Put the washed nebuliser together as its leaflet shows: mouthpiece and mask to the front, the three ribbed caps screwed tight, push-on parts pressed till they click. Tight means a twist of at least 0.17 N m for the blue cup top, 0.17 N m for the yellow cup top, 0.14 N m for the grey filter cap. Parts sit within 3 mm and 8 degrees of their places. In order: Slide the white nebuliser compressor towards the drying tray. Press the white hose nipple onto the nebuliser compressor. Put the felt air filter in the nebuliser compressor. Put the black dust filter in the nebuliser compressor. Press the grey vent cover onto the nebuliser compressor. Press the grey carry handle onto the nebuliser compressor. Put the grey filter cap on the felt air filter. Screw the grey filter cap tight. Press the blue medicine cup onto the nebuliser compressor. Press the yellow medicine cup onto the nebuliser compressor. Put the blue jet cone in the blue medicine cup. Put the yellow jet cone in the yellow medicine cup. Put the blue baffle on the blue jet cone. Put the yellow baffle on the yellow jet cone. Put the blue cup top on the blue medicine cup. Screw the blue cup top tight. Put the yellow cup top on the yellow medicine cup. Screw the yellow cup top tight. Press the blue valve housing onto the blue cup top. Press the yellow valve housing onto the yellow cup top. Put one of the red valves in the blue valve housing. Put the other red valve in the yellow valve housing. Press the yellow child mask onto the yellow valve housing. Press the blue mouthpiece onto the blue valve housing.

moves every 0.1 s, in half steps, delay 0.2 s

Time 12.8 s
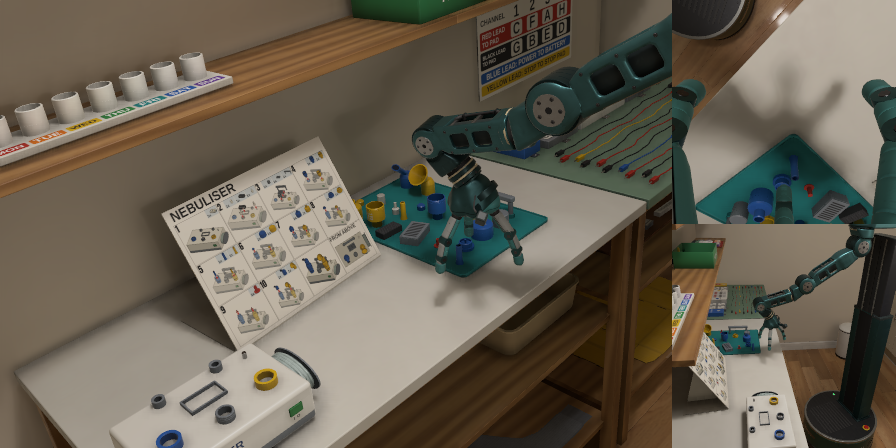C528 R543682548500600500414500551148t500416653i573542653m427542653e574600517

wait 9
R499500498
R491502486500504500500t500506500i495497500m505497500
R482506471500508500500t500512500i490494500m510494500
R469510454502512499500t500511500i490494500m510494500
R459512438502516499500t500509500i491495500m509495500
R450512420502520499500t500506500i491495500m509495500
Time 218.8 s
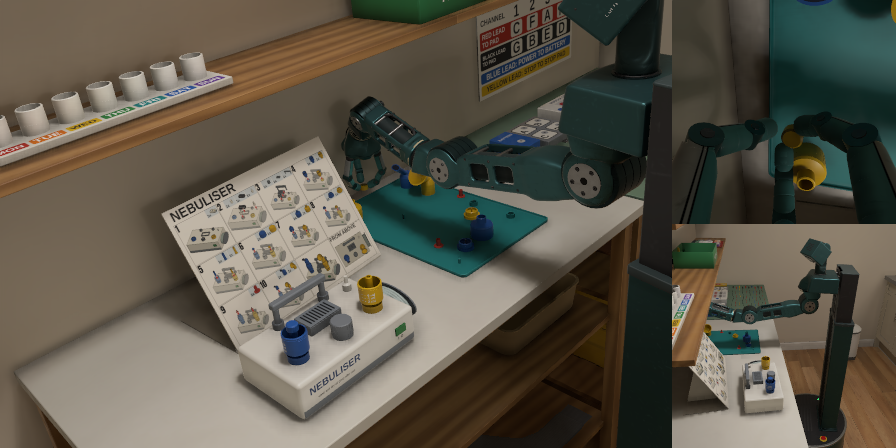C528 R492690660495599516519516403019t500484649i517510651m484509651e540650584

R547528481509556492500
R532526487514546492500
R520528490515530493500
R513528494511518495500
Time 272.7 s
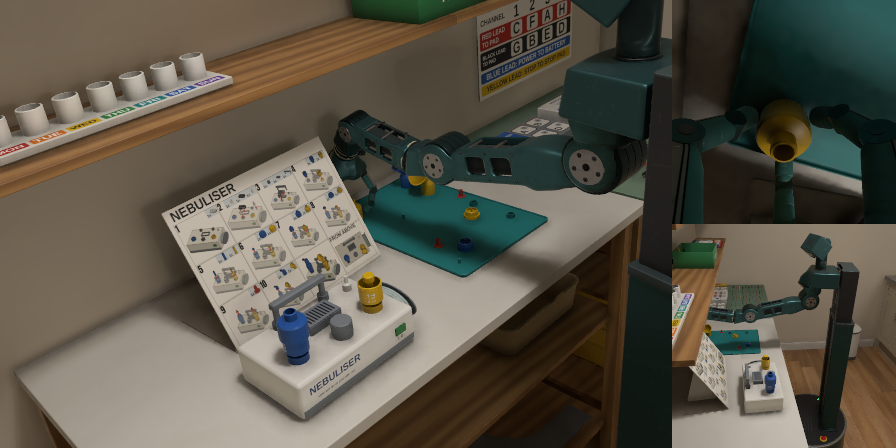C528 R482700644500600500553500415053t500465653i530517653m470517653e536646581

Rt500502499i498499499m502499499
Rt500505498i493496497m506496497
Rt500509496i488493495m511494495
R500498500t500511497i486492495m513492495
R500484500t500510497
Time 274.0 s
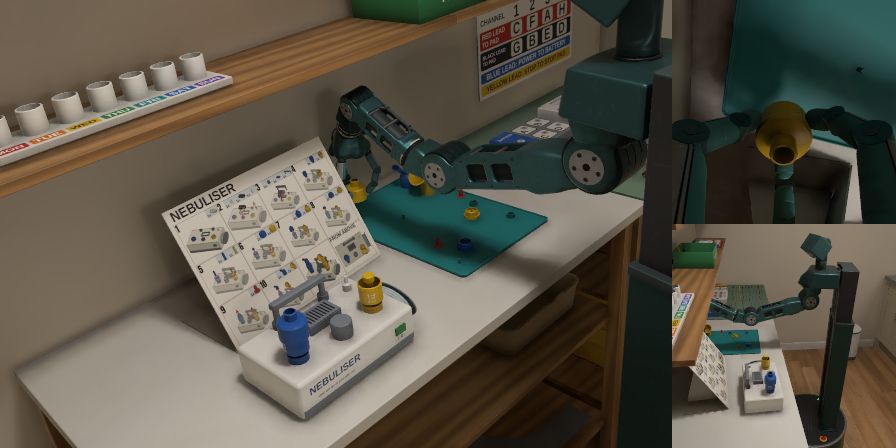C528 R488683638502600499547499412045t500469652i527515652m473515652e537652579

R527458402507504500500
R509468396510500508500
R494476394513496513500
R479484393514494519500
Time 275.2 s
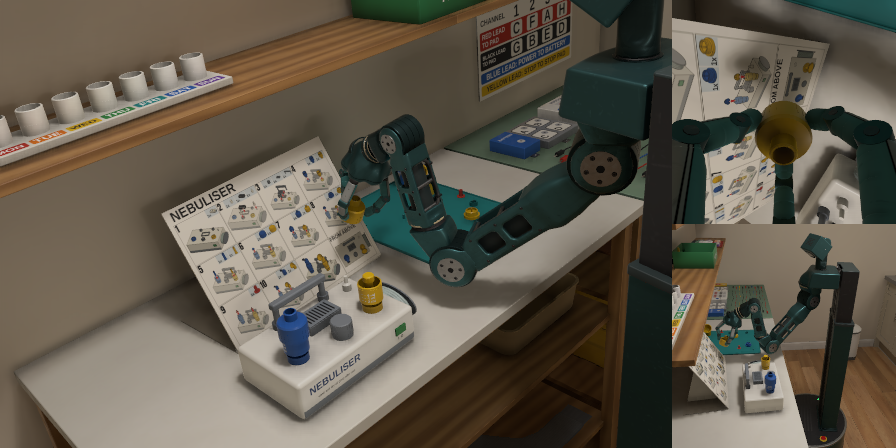C528 R484668577460589522540538417045t500469652i527515652m473515652e535686541

R489498474501498513500
R496500486
R499500494499500503500
hold
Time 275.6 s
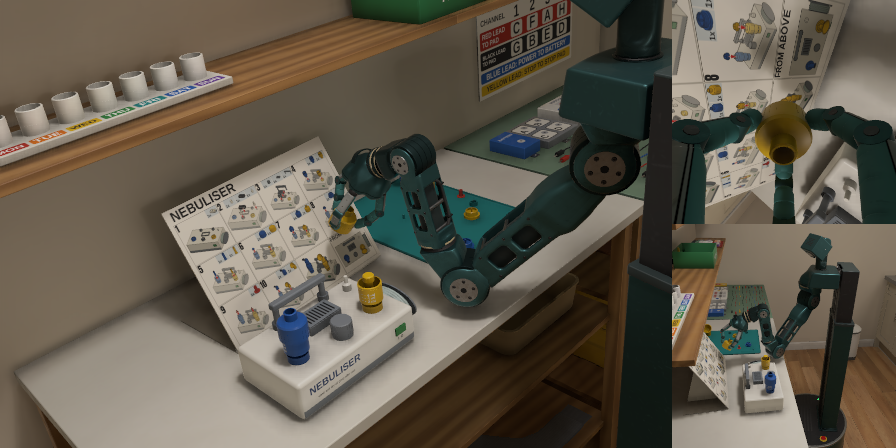C528 R481667570449583523536545418045t500469652i527515652m473515652e537690536

hold
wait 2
R500498500
R500490500e498492501
R500480500e500482500
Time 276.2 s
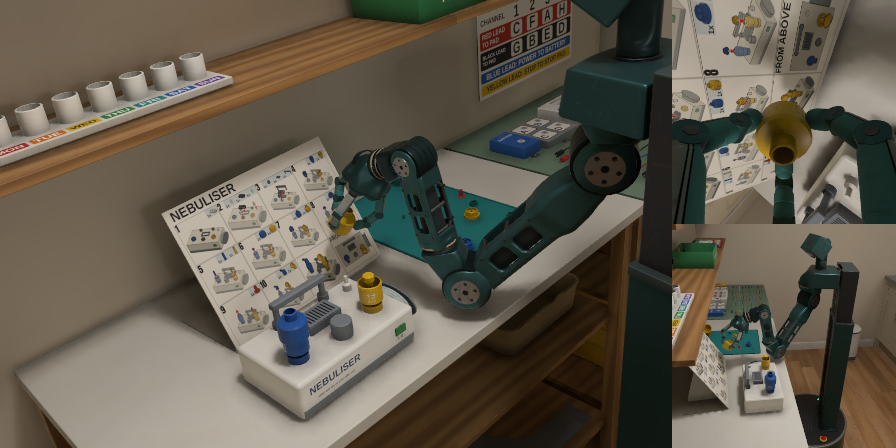C528 R481667569448583523536545418045t500469652i527515652m473515652e537690536

R500470500e500472500
R500464500e500464500
R500456500e498458501
R500446500e494450501
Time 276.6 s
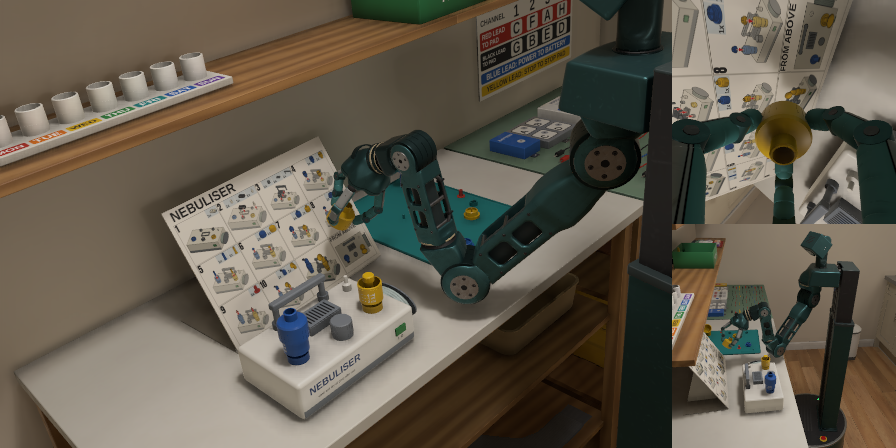C528 R481662569449583523536545418045t500469652i527515652m473515652e537684536

R500446500e492448502
R500452500e497454502
R500458500e500458500
R500458500e502460499
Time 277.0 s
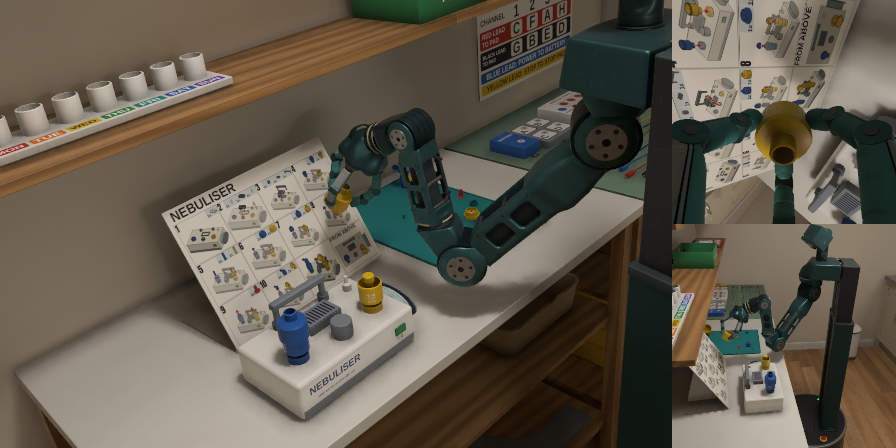C528 R481653569448583523536545418045t500469652i527515652m473515652e536676536

R500458500e502458499
R500460500e504460500
R500458500e503458501
R501454502e500456500
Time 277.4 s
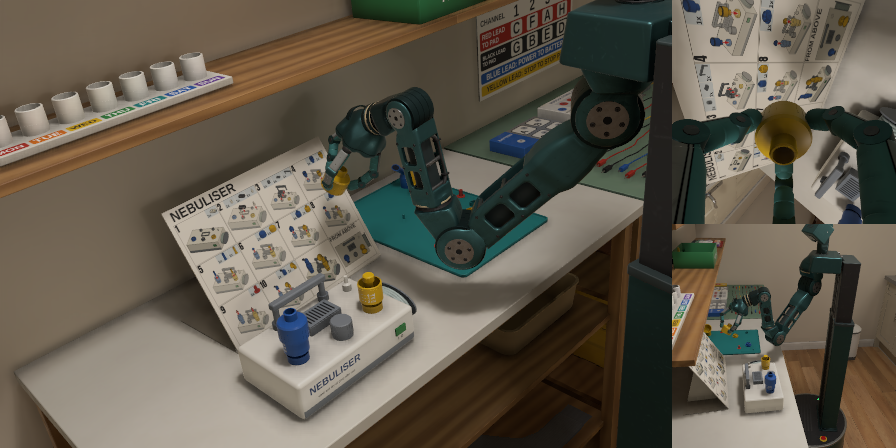C528 R481643569449583523536545418045t500469652i527515652m473515652e536667536

R501452502e498454501
R502454499e500456500
R502458499e502458499
R500458500e502458499
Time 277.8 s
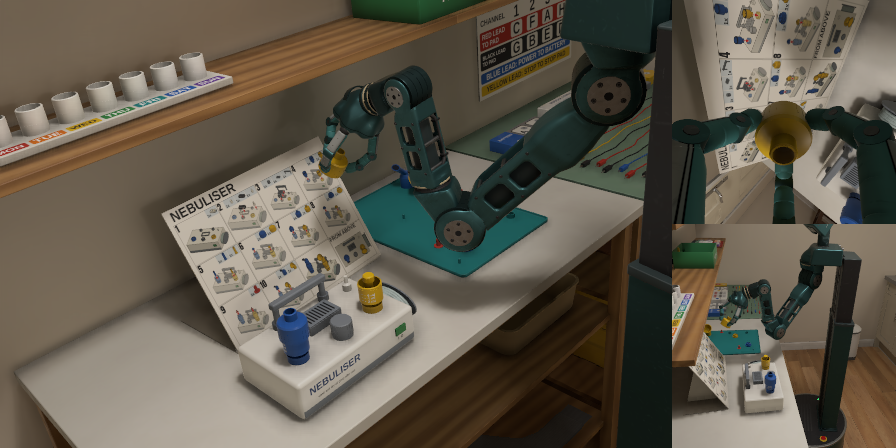C528 R481634570449583523536545418045t500469652i527515652m473515652e536657536

R500458500e502458499
R500454500e500456500
R500456500e500456500
R500456500e500456500
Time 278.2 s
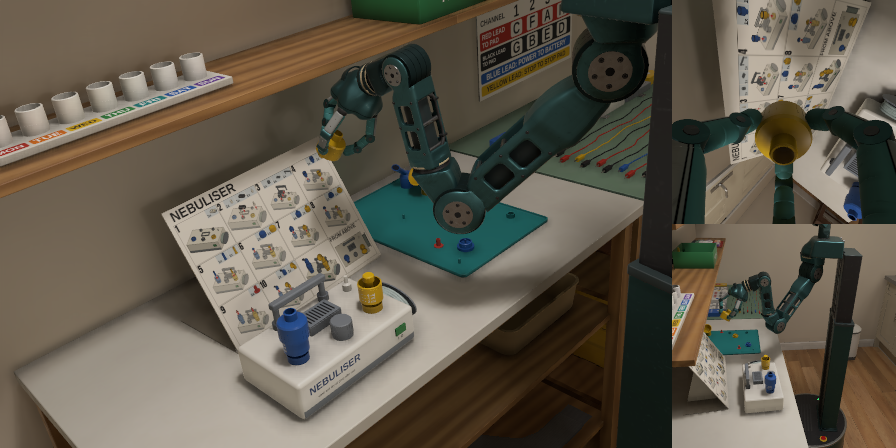C528 R481625569449583523536545418045t500469652i527515652m473515652e536648536

R500458500e502458499
R500456500e500456500
R500456500e500456500
R500458500e502458499
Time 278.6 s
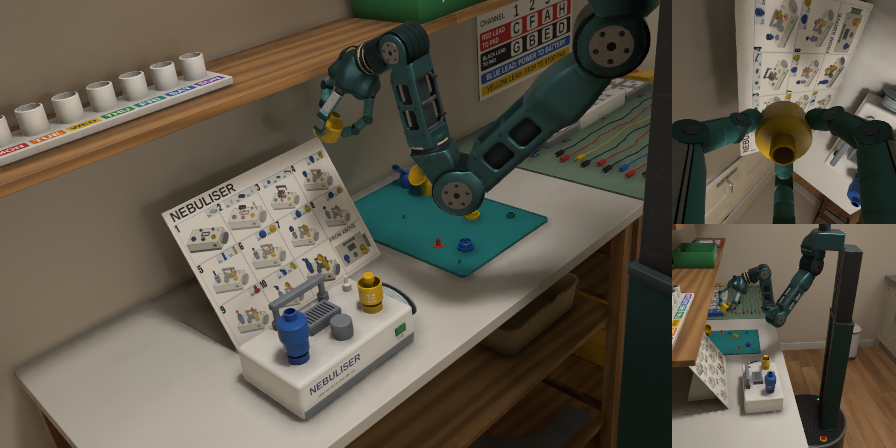C528 R481616569449583523536545418045t500469652i527515652m473515652e536639536

R500464500e508464498
R500474500e510472497
R500484500e506484499
hold
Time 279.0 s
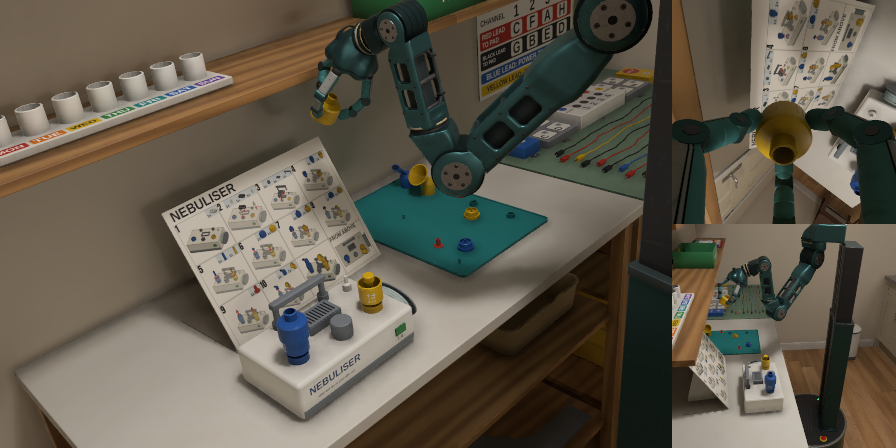C528 R481606569449583523536545418045t500469652i527515652m473515652e537629536

hold
R502500499
R503508489498496492500
R503522477496492482500
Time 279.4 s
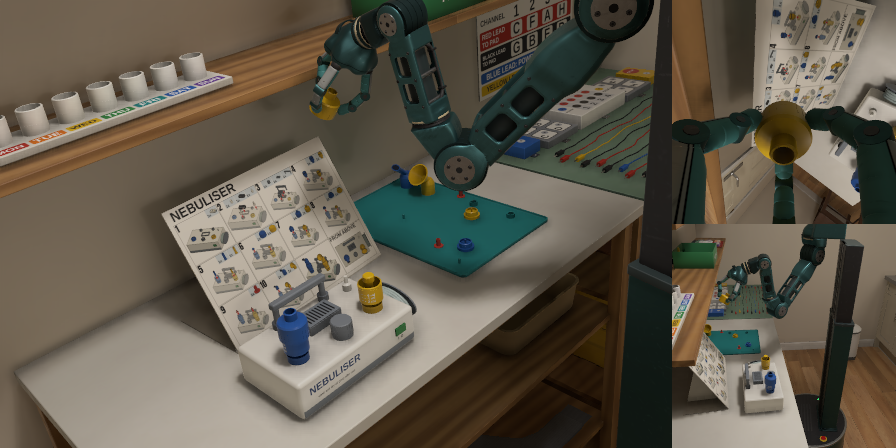C528 R481605569449583523536545418045t500469652i527515652m473515652e537628536

R503536463493486474500
R507550449492480467500
R510564435491472461500
R513574424492466460500
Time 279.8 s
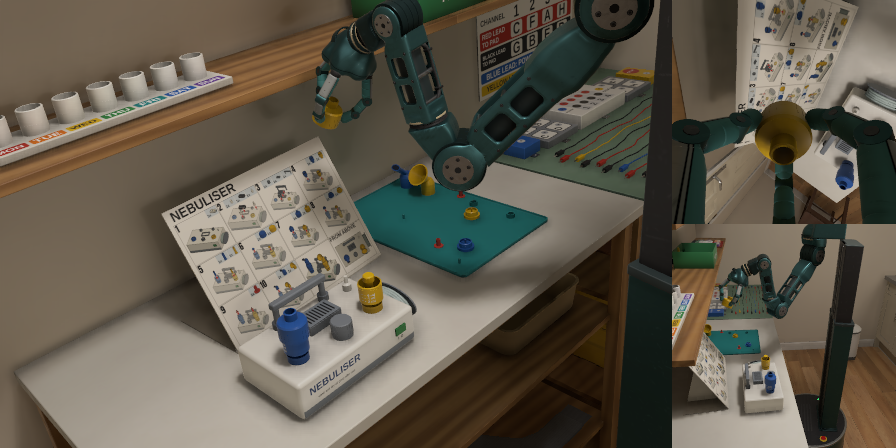C528 R482610565457589518545538419045t500469652i527515652m473515652e537627534

R513584417493462462500
R514590415495460465500
R515592413497460472500
R517592412496458479500
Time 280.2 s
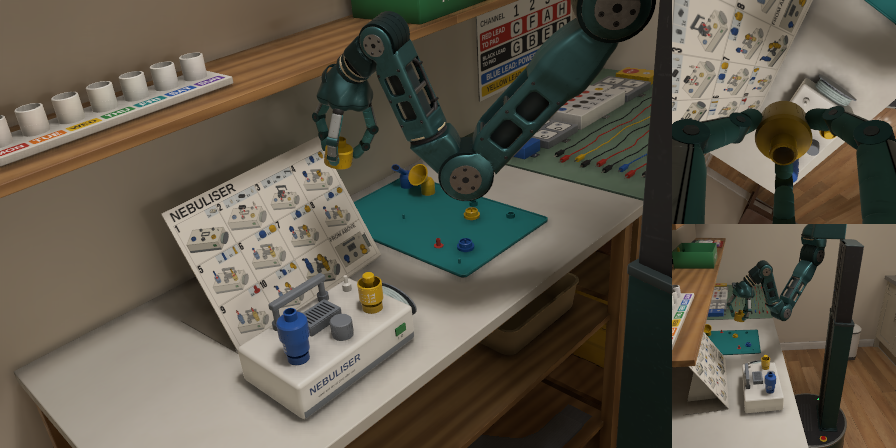C528 R485628547484599505573515434045t500469652i527515652m473515652e541632526

R518588414497458488500
R517578420498460492500
R515568432500466496500
R511560449500472496500
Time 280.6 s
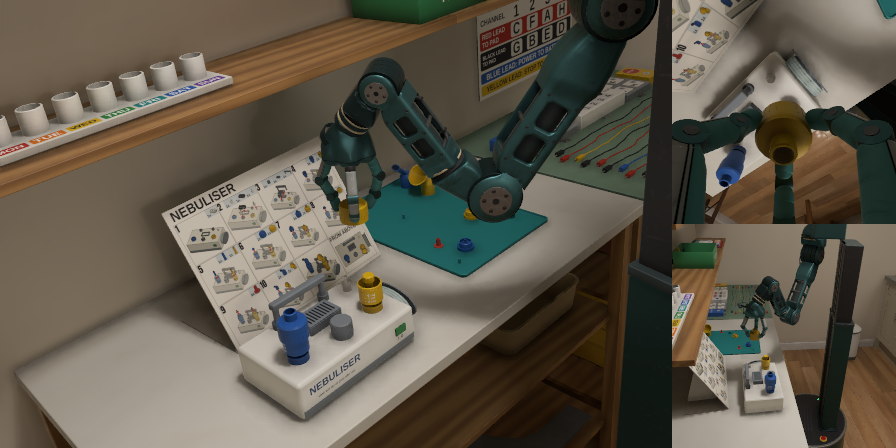C528 R489647528498600501591502459045t500469652i527515652m473515652e552640519

R507550470499482498500
R503538486
R501522497
R500506500498500501500
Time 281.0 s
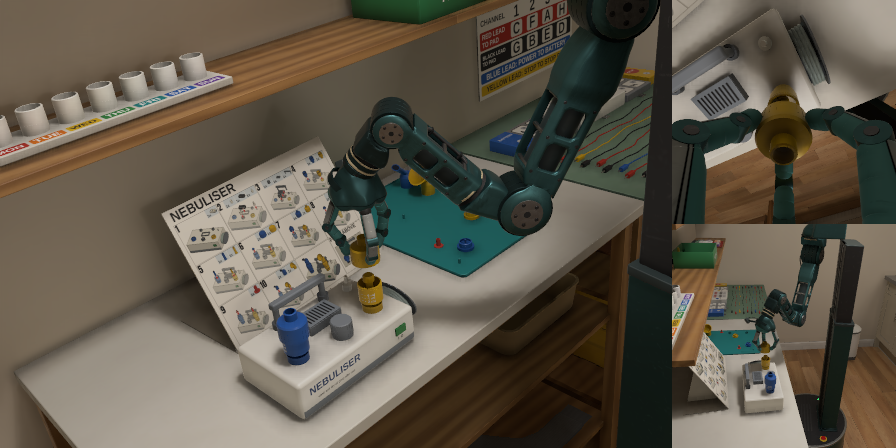C528 R491659519500600501597500476045t500469652i527515652m473515652e560644517

hold
hold
R500512500502500499500
R500524500503500501500
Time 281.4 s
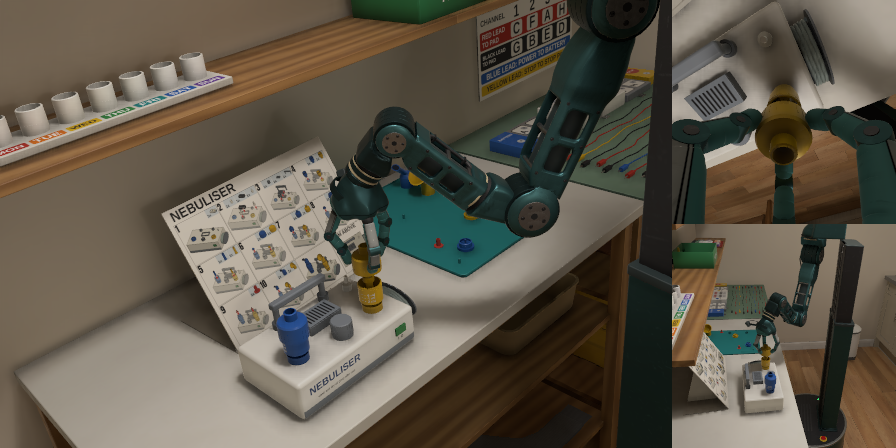C528 R491661519500600500597500476045t500469652i527515652m473515652e561644517

R502526499
R502522499
R501518502t500510497i487492495m511493496
R498514501
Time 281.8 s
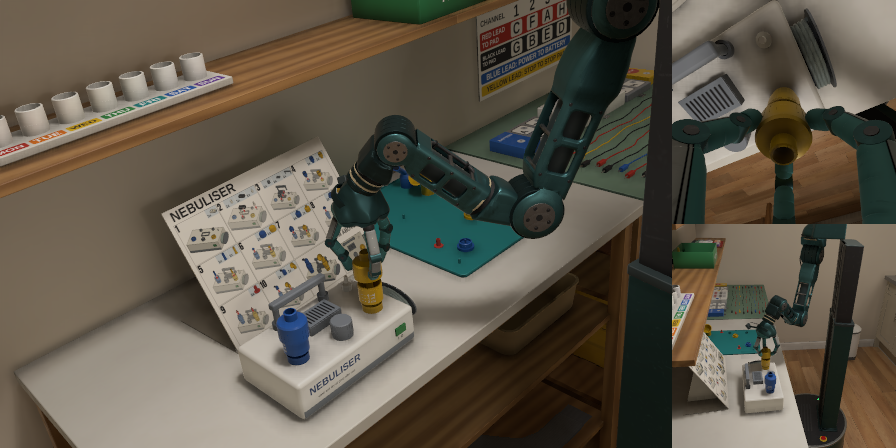C528 R491665519500600501597501476045t500469652i527515652m473515652e563645517

R500512500
R500510500
R500506500
hold
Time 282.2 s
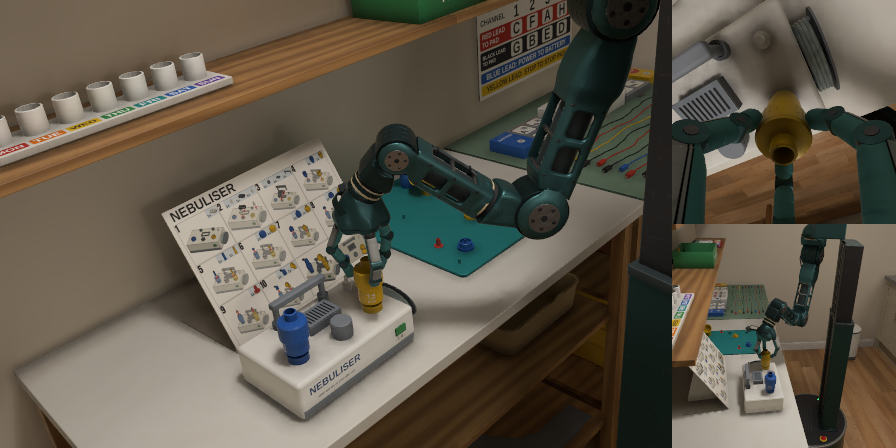C528 R491669519500600501597501476045t500469652i527515652m473515652e565645517

hold
R500500500499540498500
R500502500497582499500
R500502500498600501500
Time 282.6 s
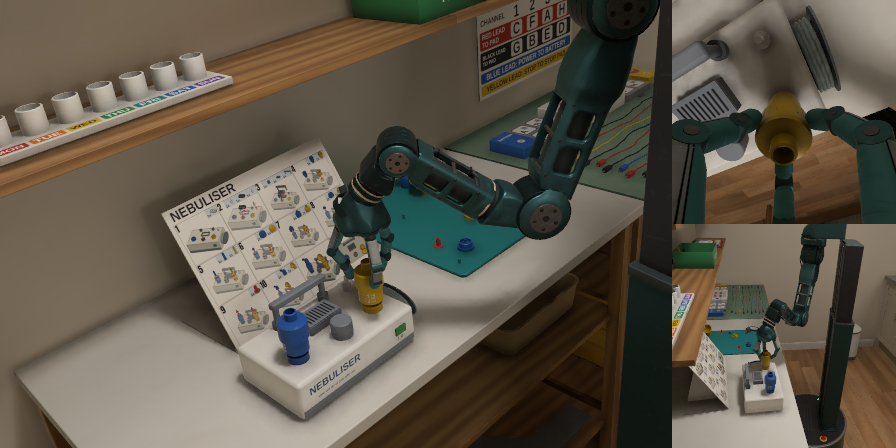C528 R491669519500600501596501473045t500469652i527515652m473515652e564645517

R500500500500600500500t500508497i491494496m509494497
R500500500502600499500t500503499i497498499m503498499
R500502500500594500500t500499500i501500500m499500500
R500500500500560500500t500499500i501501500
